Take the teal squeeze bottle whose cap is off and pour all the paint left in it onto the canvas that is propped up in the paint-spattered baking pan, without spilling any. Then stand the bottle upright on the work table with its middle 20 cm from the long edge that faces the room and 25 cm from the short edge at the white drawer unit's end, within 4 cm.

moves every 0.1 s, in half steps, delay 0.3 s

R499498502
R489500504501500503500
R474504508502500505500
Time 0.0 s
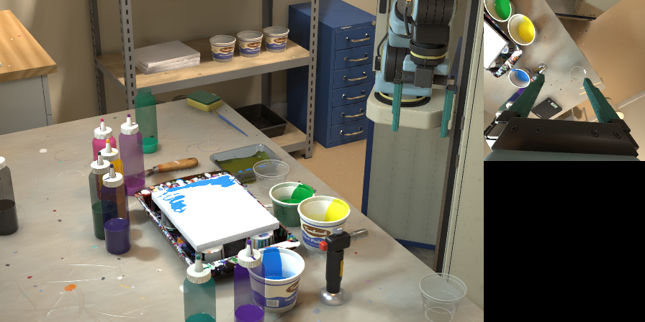C527 R591661601500600500595500469080e600588689

R459510512504500506500
R449512514503498508500
R432516519506498511500
R414520529508498517500
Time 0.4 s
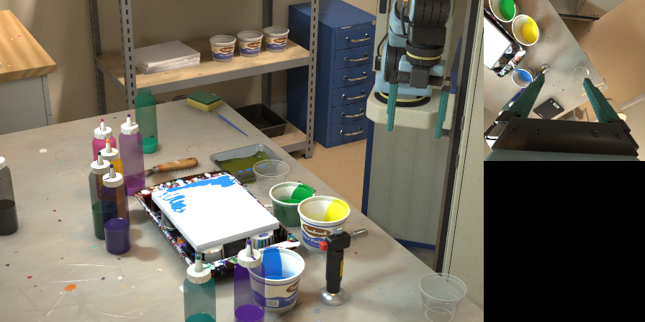C527 R588662602498600501595503469080e600588689

R400524536510498518500
R398522539510496518500
R399522542512496517500
R397520547514496517500
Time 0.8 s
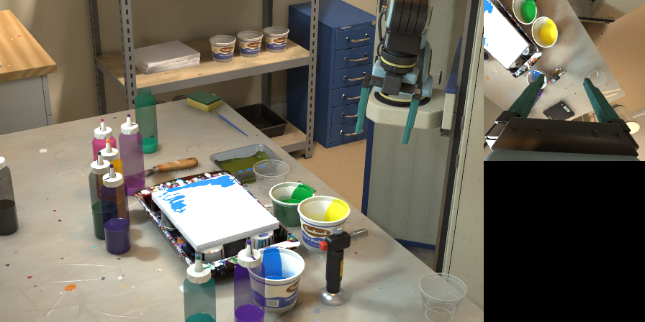C527 R572666606488599506595513471080e598589689

R400518551514496517500
R401516553514496517500
R404516555515494516500
R405516558516494514500
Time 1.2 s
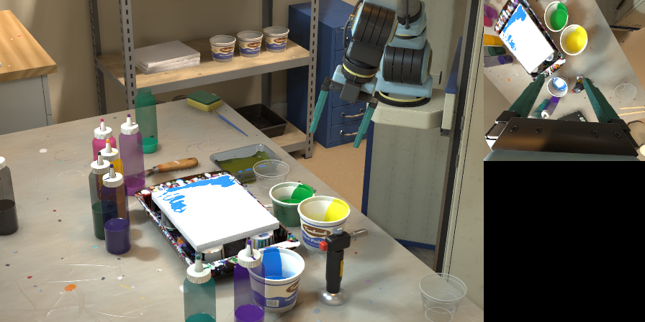C527 R550671616476596514593527476080e593589689

R408514561517494515500
R410514567518494513500
R411512569518494513500
R412510572521494512500
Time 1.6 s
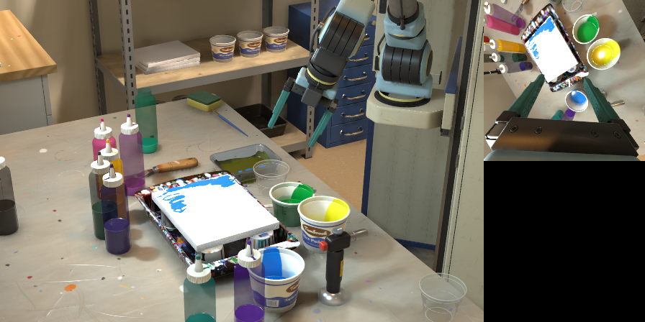C527 R526676629463590525590541485080e588591689

R416510573522492510500
R418510577522492510500
R422510579523492508500
R423510581523492508500
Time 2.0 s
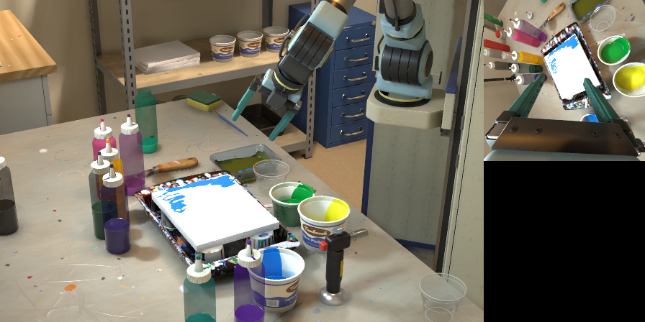C527 R509678642456583535587549494080e585591689

R428508581523492506500
R430508585524492505500
R434510586524492505500
R435510589527490504500
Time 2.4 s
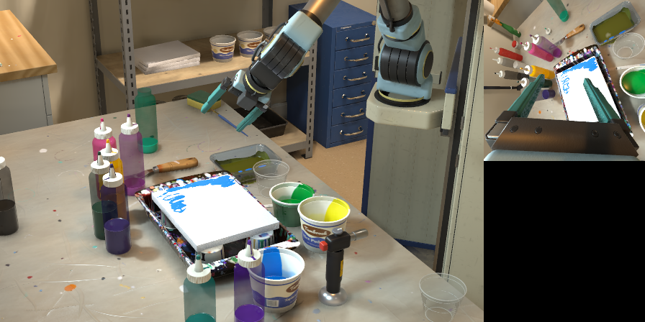C527 R492681660449573545584554508080e580593690

R437510590528490502500
R440512591527490499500
R445512591527490499500
R448514593528490497500
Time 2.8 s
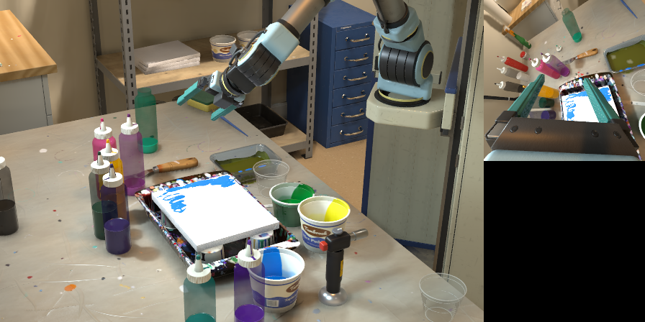C527 R478683678444562555582552524080e574595690

R452518595528490495500
R455520594529488494500
R459526594528488493500
R462528593527488490500
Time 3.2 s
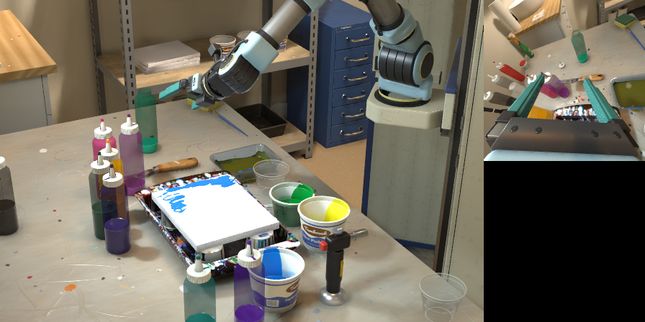C527 R466686698441551562581544540080e568598690

R466534592527488488500
R472540590527488488500
R475548588525488489500
R481556584524488487500
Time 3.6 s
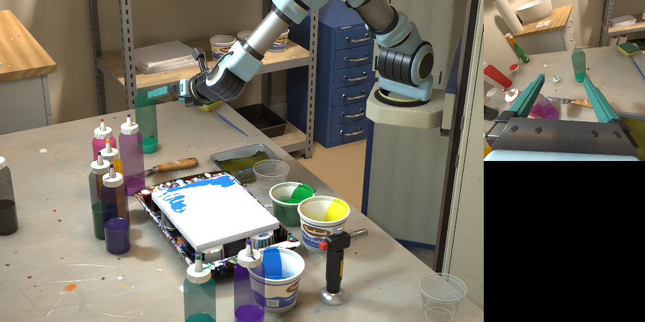C527 R456693721438541567579526556080e558605689

R485564575519488487500
R492572565515490487500
R497568545510492492500
R500560529507496494500e466542498
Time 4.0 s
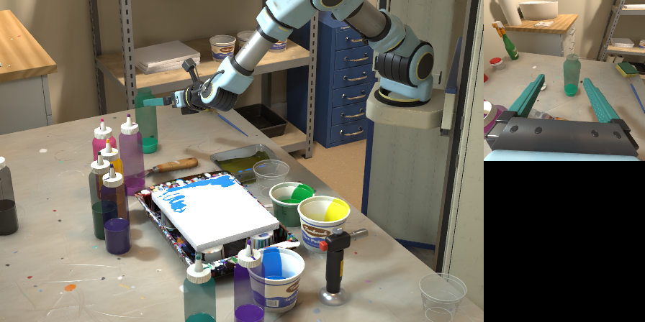C527 R451704737436535569575510565080e551612688

R504546515503498497500
R503528508
R502514501
hold
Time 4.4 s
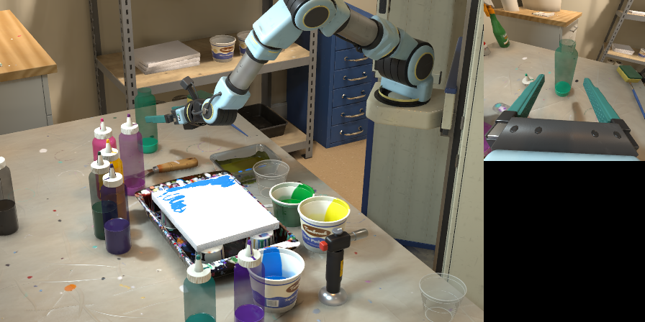C527 R451718745435534568572500569080e542622687

hold
hold
R502498501
R499498502
